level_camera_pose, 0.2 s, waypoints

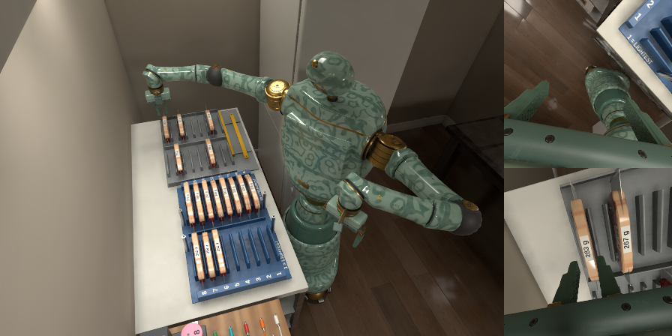R -445 979 1312, 1 100 0, 97 -1 26, 26. L 276 886 565, 0 100 0, -71 0 70, 110. Base. Camera 1131, 0 72 69, 100 0 0
R389745578501600500597499526026 L569722391500600500429500570110 B500500500

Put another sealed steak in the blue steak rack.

R389745578500600500597500525026 B500499500
